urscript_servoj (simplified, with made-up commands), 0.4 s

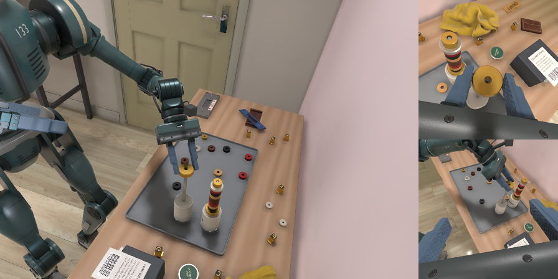R joints 58 46 -24 131 -86 79 -14, 378 -88 429, 31 77 -56, 94 -17 28, 110. L joints 38 34 -33 109 -132 70 6, 556 121 226, 59 -46 -66, -61 -80 1, 41. Torso joints 415. Base. Camera 804 -300 758, -31 69 -66, 86 49 10
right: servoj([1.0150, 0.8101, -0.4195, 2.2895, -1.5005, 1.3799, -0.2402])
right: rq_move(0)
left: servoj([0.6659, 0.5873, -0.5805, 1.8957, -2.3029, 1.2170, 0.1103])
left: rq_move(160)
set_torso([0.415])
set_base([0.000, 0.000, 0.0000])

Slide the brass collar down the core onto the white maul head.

left: servoj([0.5829, 0.5873, -0.6033, 1.8522, -2.3449, 1.1085, 0.0705])
left: rq_move(178)
